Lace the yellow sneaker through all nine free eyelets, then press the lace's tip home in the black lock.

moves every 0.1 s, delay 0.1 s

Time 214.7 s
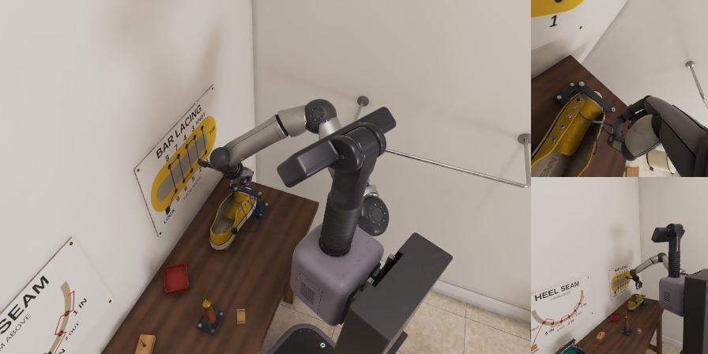C546 R483729453493598483566517574000t515533591i517540591m506538552r491536547e539649447

R524495478497531505500
R524504480496533502500
R525512482496534500500
R526519483496536498500
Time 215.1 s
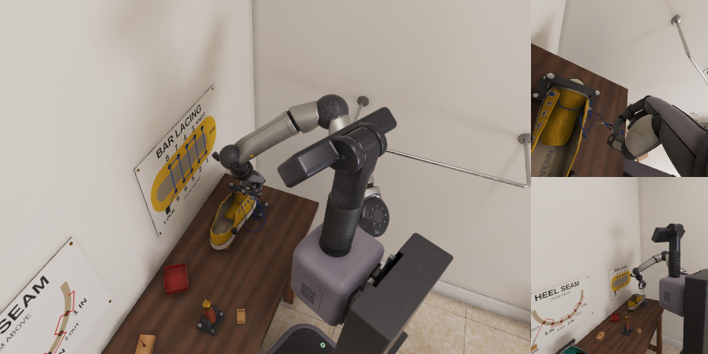C546 R491728445481597485587524543000t515533591i517540591m506538552r491536547e545648448

R526522484496537497500
R525524485497537496500
R524525486497537494500
R521526487498537493500
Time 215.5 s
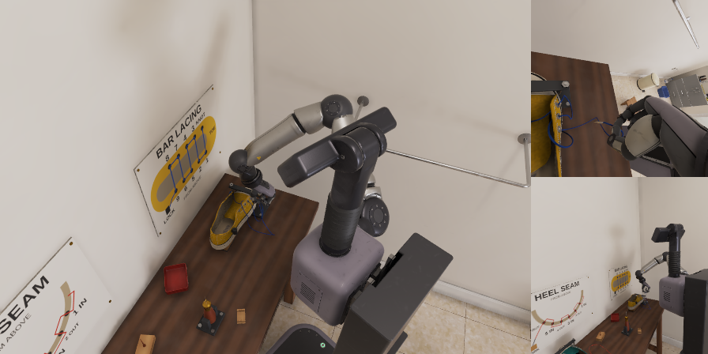C546 R500736440479597490598521501000t515533591i517540591m506538552r491536547e548651451

R519527488498537492500
R518527488499537491500
R517527489499536490500
R516526489500535490500
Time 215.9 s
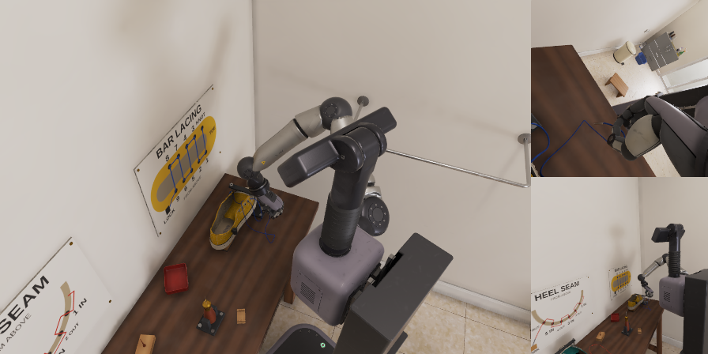C546 R507746436485599496590512457000t515533591i517540591m506538552r491536547e548655454

R514525490500532490500
R511522491501527491500
R508519493501520493500
R503516494501513495500
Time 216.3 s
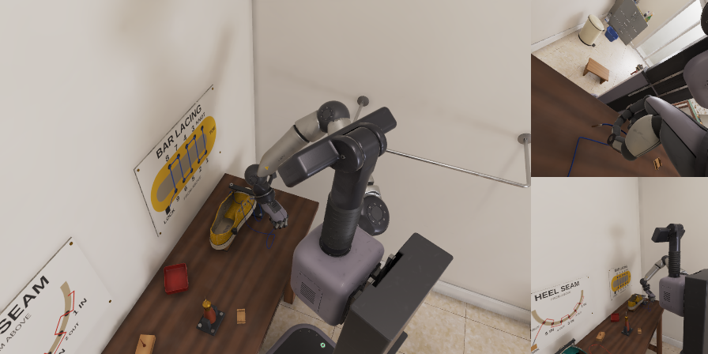C546 R512755434496600500568503427000t515533591i517540591m506538552r491536547e547659456

R500515494500507497500e490507501
R497515494
R496516494
R494516494
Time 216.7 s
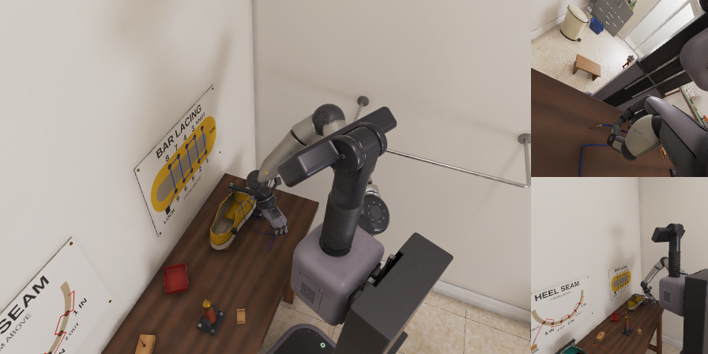C546 R513760432500600500562500421000t515533591i517540591m506538552r491536547e543663456

R493516493
R492515492
R491514491
R491513490
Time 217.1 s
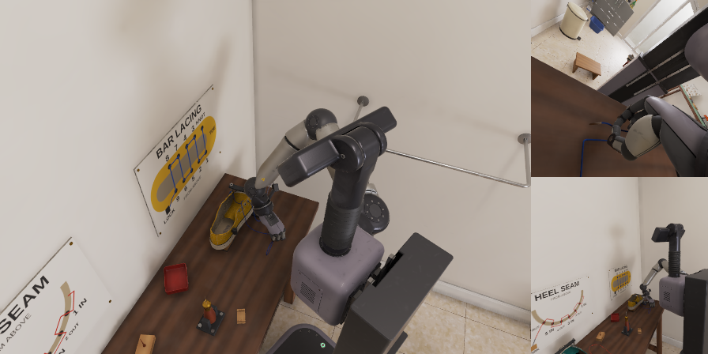C546 R510767429500600500562500421000t515533591i517540591m506538552r491536547e539667456

R491513490
R492513491
R493513492
R495511494
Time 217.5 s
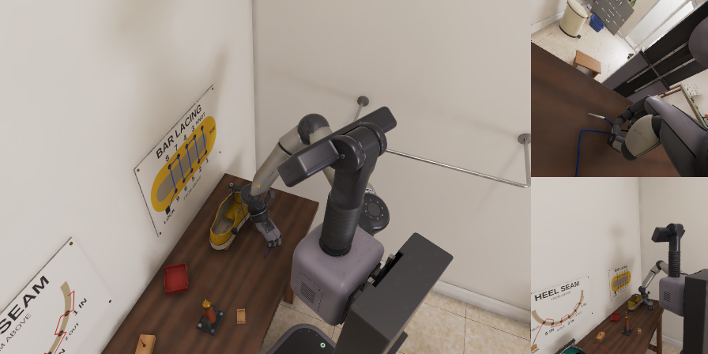C546 R507771427500600500562500421000t515533591i517540591m506538552r491536547e534670455

R497509496
R498506498
hold
hold
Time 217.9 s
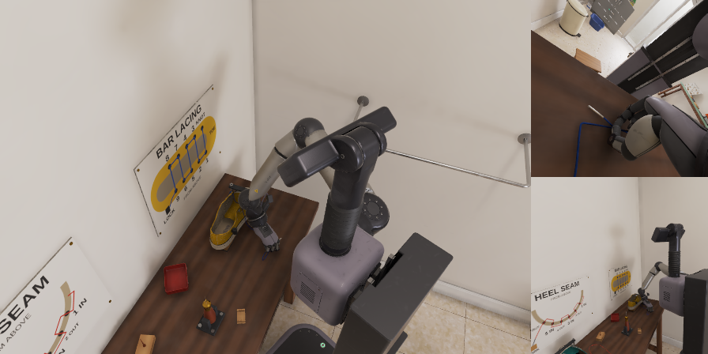C546 R506774426500600500562500422000t515533591i517540591m506538552r491536547e532673455

R500499499
hold
Ri503487490
Rt501511493i502491493m500500501r500500501
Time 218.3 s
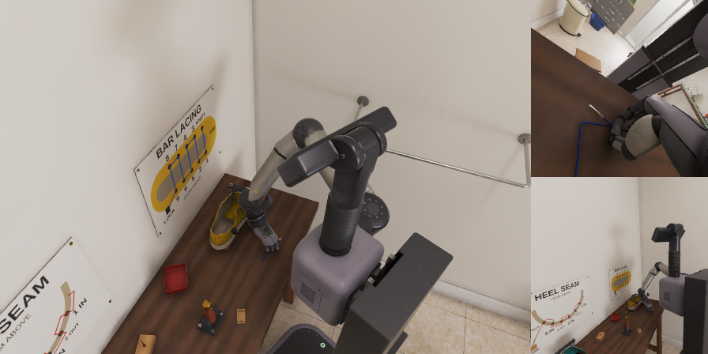C546 R506774426500600500562500422000t515533591i517540591m506538552r491536547e532673455

Rt500501499i500503498m500499505r500499504
Rt499491499i498514500m500498508r500498506
Rt500488501i498517501m500499506r500499505
Rt500487501i498516501r500499505
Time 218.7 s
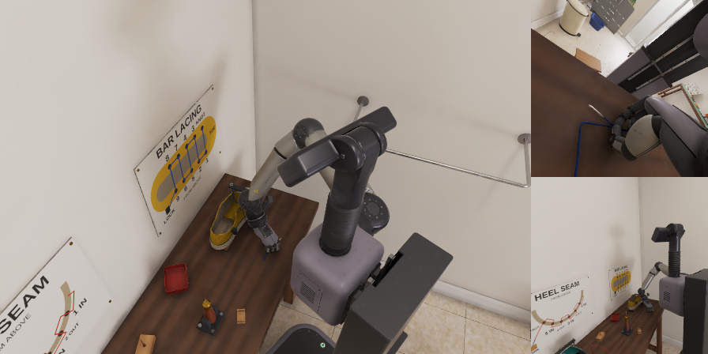C546 R506774426500600500562500421000t514530590i516548590m506536558r492535551e532673455

Rt500493501i499507501m500500503
Rt500498500
Rr500500501
hold
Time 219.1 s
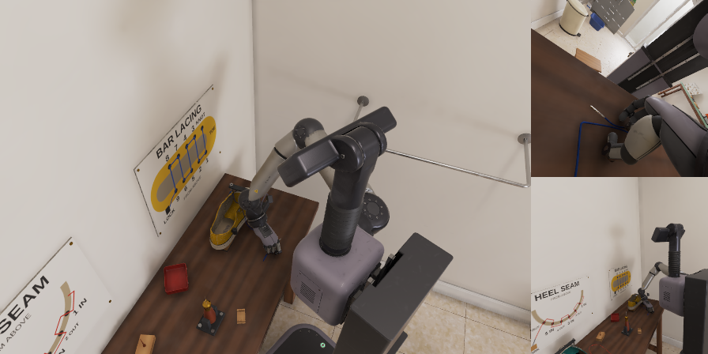C546 R506774426500600500562500421014t514521591i514558592m506536562r492534555e532673455

hold
hold
hold
R500495499
R501490500
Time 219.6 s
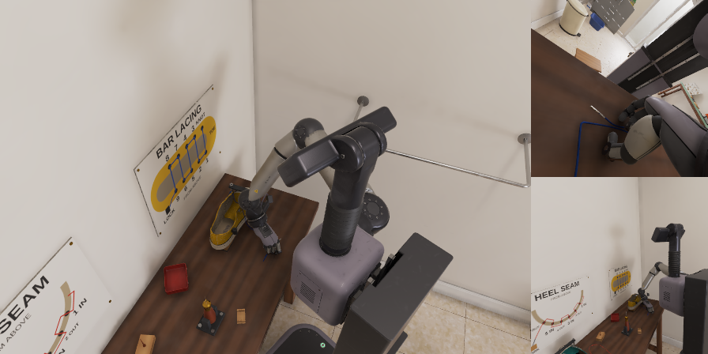C546 R506774426500600500562500422013t514521591i514558592m506536562r492534555e532672455

R504485503e515494505
R508483508e520494507
R510485510
R509489509
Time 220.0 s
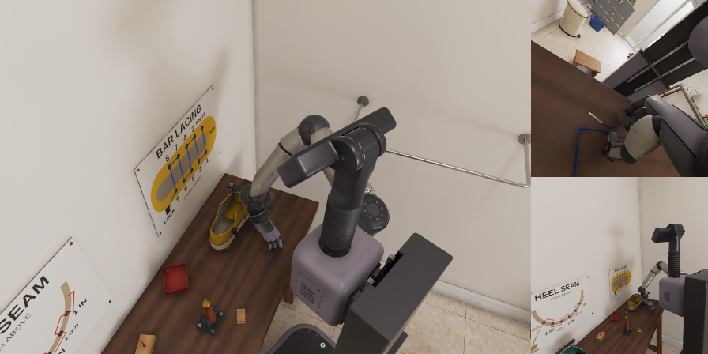C546 R508769428499600500562500421013t514521591i514558592m506536562r492534555e538670457

R506493505
R503496502
hold
hold
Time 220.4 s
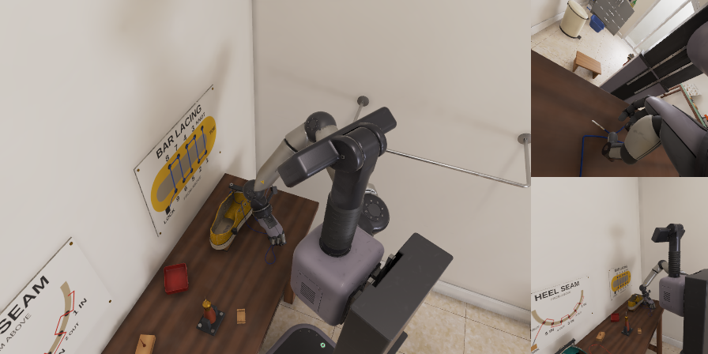C546 R510767430500600500562500421013t514521591i514558592m506536562r492534555e541669458

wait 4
R502506498504496504500t500505500i500495500
R503512498507493507500
R504516498507493508500i501495500
R502516498505495506500
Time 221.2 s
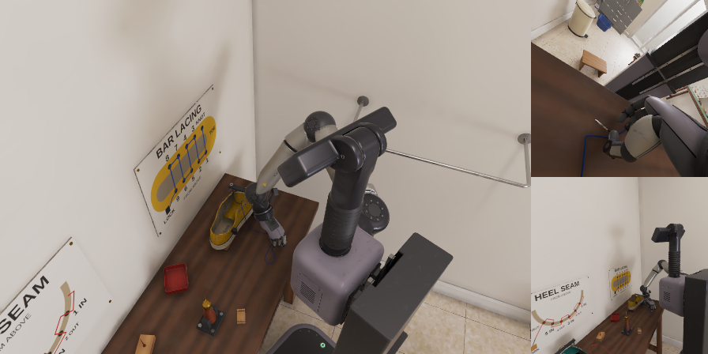C546 R511770429493600506566509426007t514525591i515554592m506536562r492534555e539668457

R501514499503497503500
R501510499t500498499
R500506499t500501498i500495498m500500499r500500499
Rt500501500i500499500m500501500r500500501
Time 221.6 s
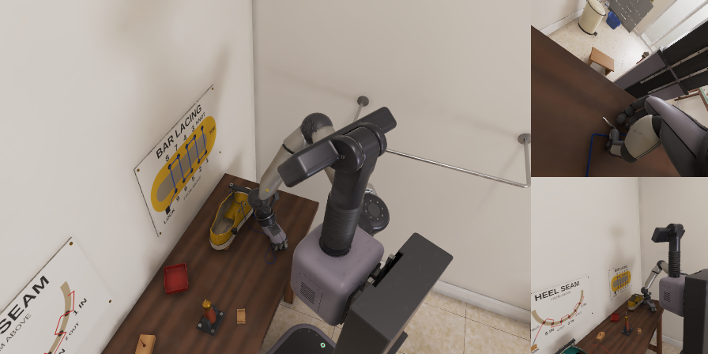C546 R511774429491599508568512428006t514525590i515552591m506536562r492534555e538669457

Rt500503499i500496499r500500499
Rt501507497i501494497m500500498r500500498
Rt501511495i502490495m500500497
Rt501512495i502489495r500500498
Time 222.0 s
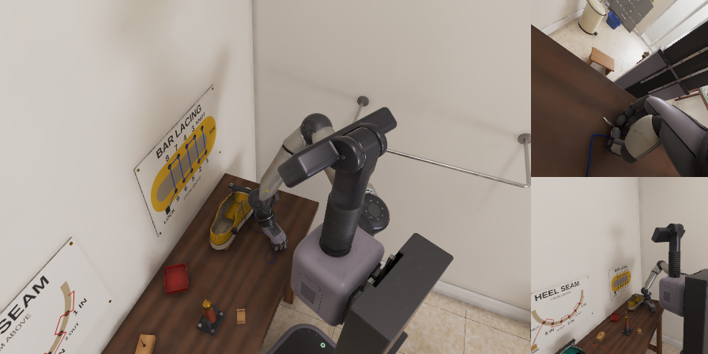C546 R511775429491599508568512428000t515532588i516545588m506537560r492534553e538670457

Rt501509496m500500497r500500498
Rt499497503i499502504m500500503r500500503
Rt499500503i499500503
Rt499501503i499499503r500500503
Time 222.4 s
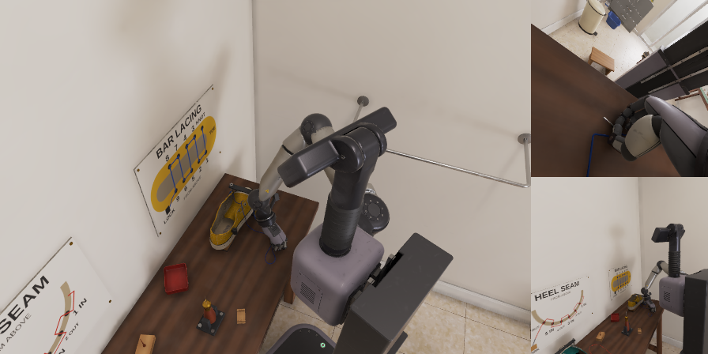C546 R511775429491599508568512428000t515533588i516544590m506536561r492534555e538669457

Rt500502502
Rt500503501
Rt500501499i500497498
Rt501507496i502492495m500500498r500500498
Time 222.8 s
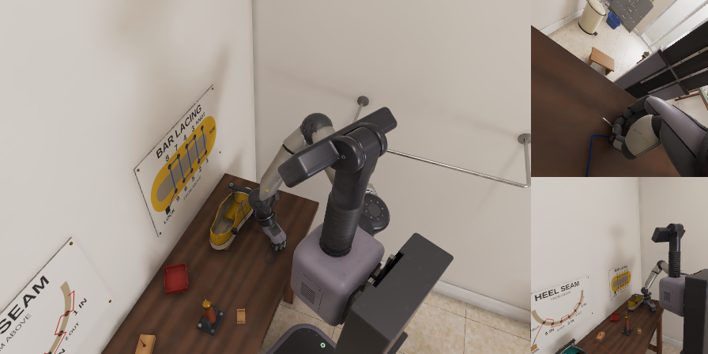C546 R511774429491599508568512428000t515535590i516543592m506537562r492534556e538669457

Rt502512493i503488491m500500497
Rt501508496i502491495r500500497
Rt501505498i501495497m500500497
Rt501502499i501497498r500500498
Rr500501498
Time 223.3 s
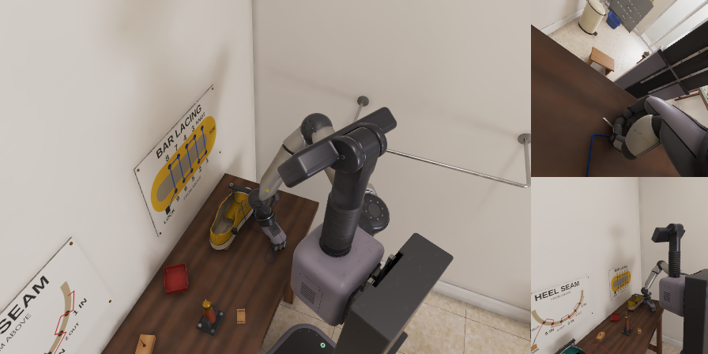C546 R511774429491599508568512428000t515535589i516543591m506537558r492534552e538669457

hold
Rt500504499i500496498
Ri500495498
Rt501505498i501495497
Ri501494497
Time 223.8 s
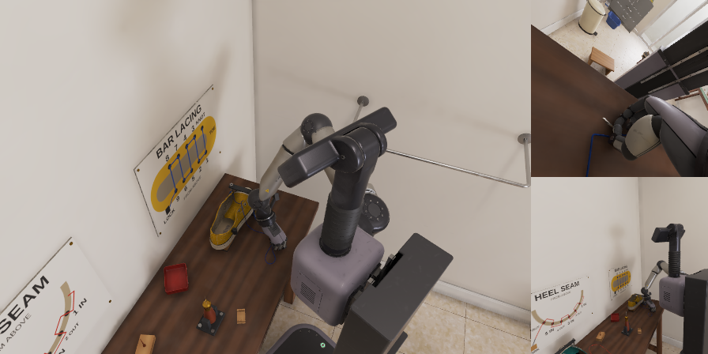C546 R511774429491599508568512428000t514534589i516543591m506537557r492535551e538669457

Rt501506497i501493496m500500499
Rr500500499
Rt501507496m500500498r500500498
Rt501508496i500492495m500501498
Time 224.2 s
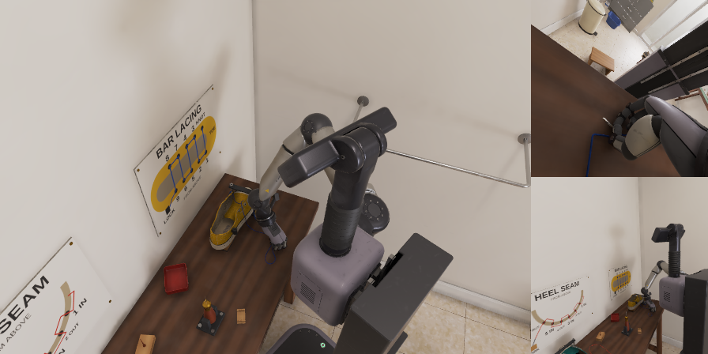C546 R511775429491599508568512428000t514535589i518542591m506537557r492535550e538669457

Rt502509496
Rt502509495i500491494
Rt502508496i501492495
Rt502505498i501495497
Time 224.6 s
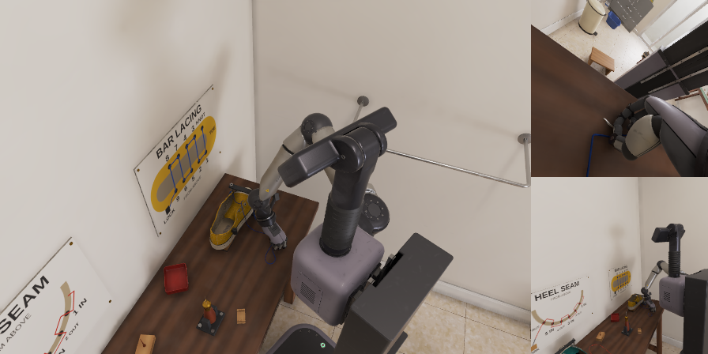C546 R511775429491599508568512428000t514535589i517542591m506538555r492535549e538669457

Rt501503499i500497498m500499501r500500501
Rm500499502r500500502
Rt500501500i498499499m500499503
R500500500t500495501i499506500m499500504r500499504
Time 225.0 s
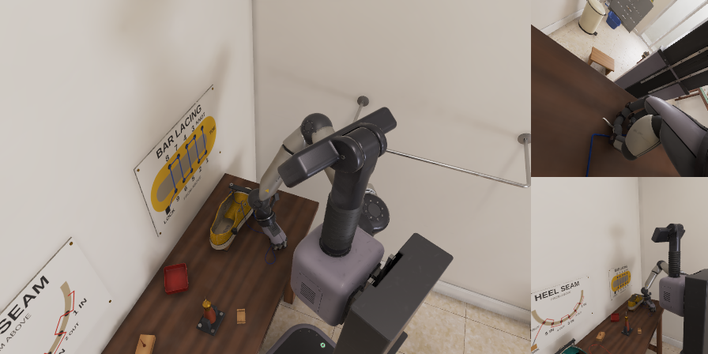C546 R511775429491599508568512428000t514535589i516543591m506537556r492535550e538669457

Rt500489502i498512501m500500502r500499504
Rt500488503i498513501m500500502r500499504
Rt500488503i498511501m500500502
R500500499t500495500i499509501
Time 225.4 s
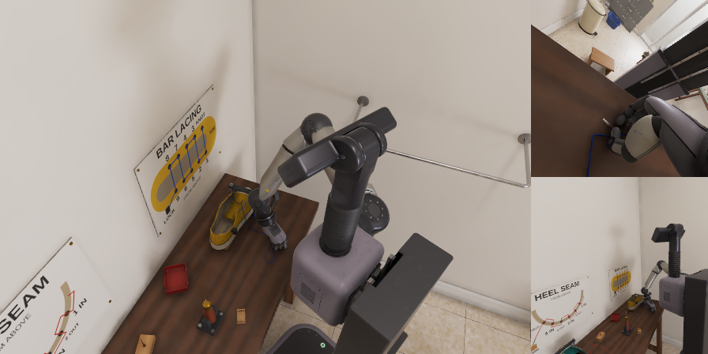C546 R511774430491599508568512428006t514525591i515552591m506536559r492534554e538669457

R500499499497500496500i499507501m500500503
R499498499493500491500i499506501m500500502
R499497499492500491500t500501499
R499497499i500499501
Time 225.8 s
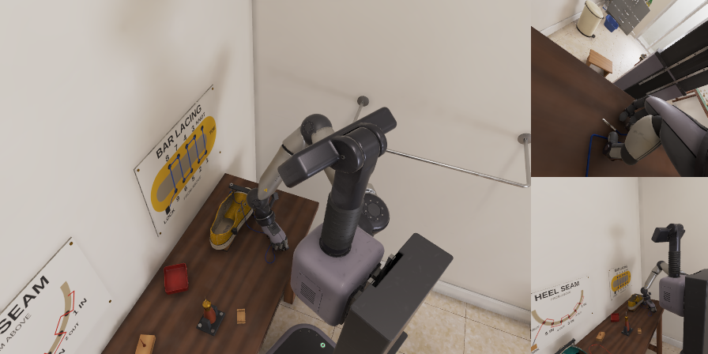C546 R511774430497600503568505427014t514522591i514560591m505536562r492534555e537672457

Ri500497500
Ri500496500
hold
hold
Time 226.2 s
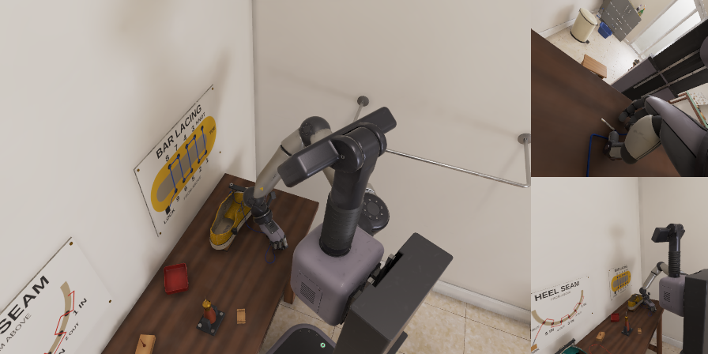C546 R511774429500600500569500427012t514523590i514557592m505536562r492534555e537673457

hold
hold
hold
hold
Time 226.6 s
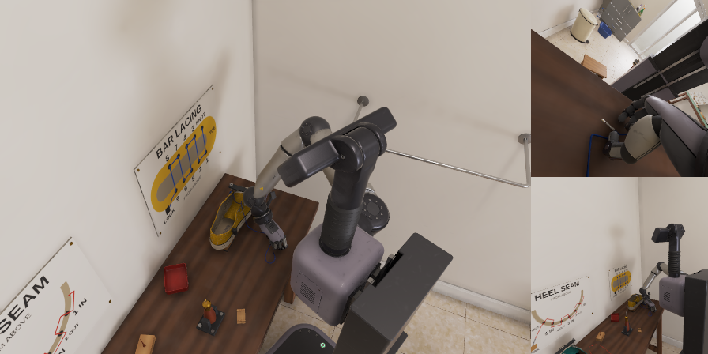C546 R511774429500600500569500427011t514523590i514556592m505536562r492534555e537673457

Rt500499500i500499500
R500500500500499499500t501503500i501496500
hold
R499500500t500504500
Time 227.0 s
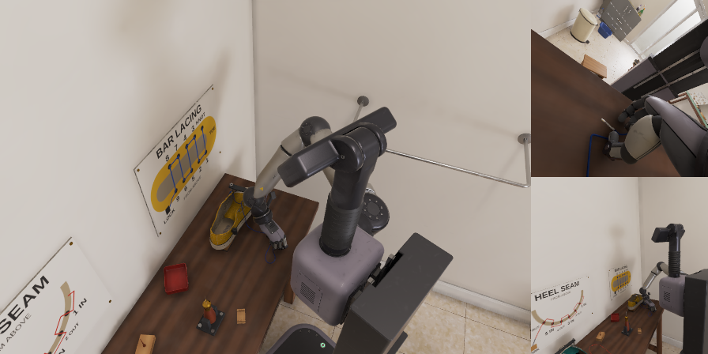C546 R511774429500600500569500428009t514523590i515554592m505536562r492534555e537673457

R499500500500499500500t500499500i500499499
Rt500504498i500495497m500500499r500500499
R500501499t500499500i500498500m499500500r500500501
R500502499t500505498i501494498m500500499r500500499
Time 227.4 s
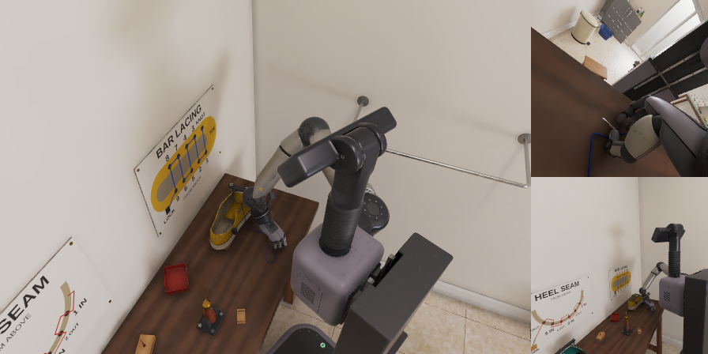C546 R511774430500600500570500428005t515526590i515551590m505536562r492534555e536673457

R500503499t500501501i500499502m500500501r500500501
Rt500503501i500496501
Rt500502502i500497502
Rt500503501i500496501
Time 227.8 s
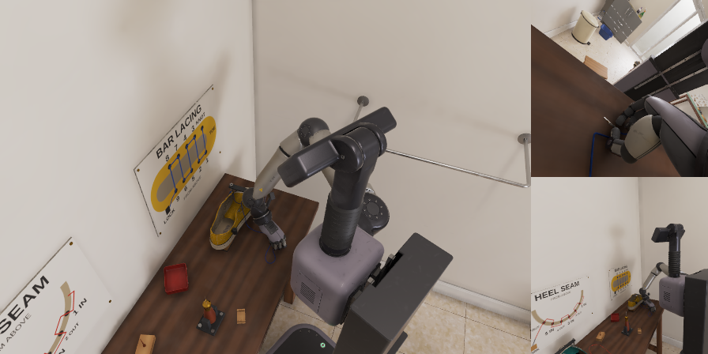C546 R511775430500600500570500428001t515528590i515548591m505536562r492534555e536674457

Rt500504500i501495500
Rt500505500i501495500
Ri501495499
Rt500502499i500498499
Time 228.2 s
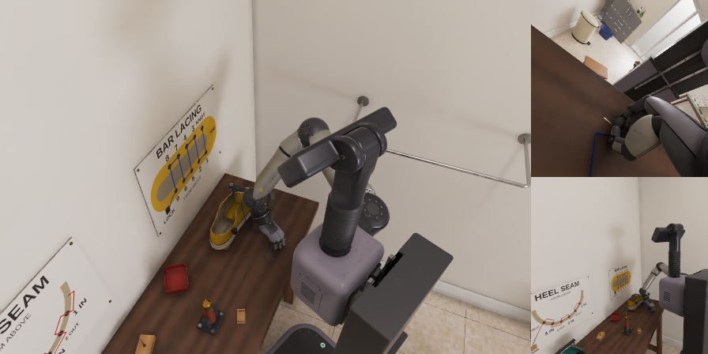C546 R511775430500600500570500428000t515532591i516543592m505536563r492534556e536674457

Rt501508495i501492494m500500498r500500498
Rt502513492i503487491m500500497
Rt502515490i503486489r500500497
Rt502515491m500500497
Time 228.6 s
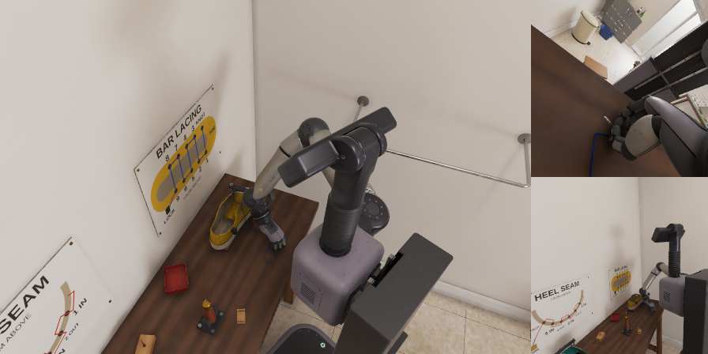C546 R511775430500600500570500428000t515532591i516543592m505536560r492534554e536674457

Rm500500497r500500498
Rr500500498
Rm500500497r500500498
hold
